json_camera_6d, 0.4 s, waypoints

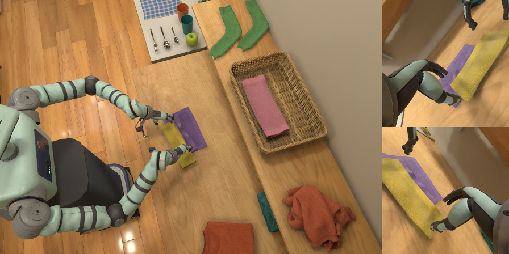R -42 126 1283, 10 33 94, 79 -60 13, 60, tips 13 4 105, 18 76 106, 4 76 106. L -132 -23 1345, 11 36 93, -98 21 4, 60, tips 13 -3 105, 18 -76 106, 4 -76 105. Base. Camera 2130, -4 -38 -93
{"right": {"position": [-0.042, 0.126, 1.283], "rotation": [-0.609, -0.726, 0.319, 0.787, -0.602, 0.133], "gripper": 0.060, "thumb": [0.013, 0.004, 0.105], "index": [0.018, 0.076, 0.106], "middle": [0.004, 0.076, 0.106]}, "left": {"position": [-0.132, -0.023, 1.345], "rotation": [0.182, 0.909, -0.375, -0.977, 0.210, 0.036], "gripper": 0.060, "thumb": [0.013, -0.003, 0.105], "index": [0.018, -0.076, 0.106], "middle": [0.004, -0.076, 0.105]}, "base": [0.000, 0.000, 0.000]}

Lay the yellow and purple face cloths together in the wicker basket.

{"right": {"position": [-0.066, 0.136, 1.311], "rotation": [-0.647, -0.696, 0.311, 0.750, -0.655, 0.094], "gripper": 0.070, "thumb": [0.013, -0.002, 0.104], "index": [0.018, 0.081, 0.106], "middle": [0.004, 0.080, 0.105]}, "left": {"position": [-0.140, -0.004, 1.371], "rotation": [0.150, 0.914, -0.377, -0.975, 0.201, 0.100], "gripper": 0.070, "thumb": [0.013, 0.001, 0.104], "index": [0.018, -0.081, 0.105], "middle": [0.004, -0.081, 0.105]}, "base": [0.000, 0.000, 0.000]}
